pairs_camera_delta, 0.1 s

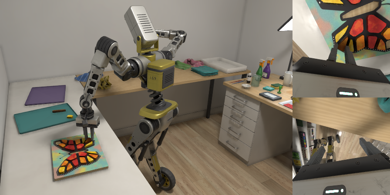R -16 -328 2021, -1 92 39, 60 -31 74, 110. L -302 211 1299, -1 92 40, -99 -7 12, 23. Base. Camera 750, 1 -92 -39

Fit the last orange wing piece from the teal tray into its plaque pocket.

L: position x=+0 y=+3 z=+1 rotation rx=+0.0 ry=+0.0 rz=+0.0 grip=-5 | base forward=+0 left=+0 turn_left=+0.0
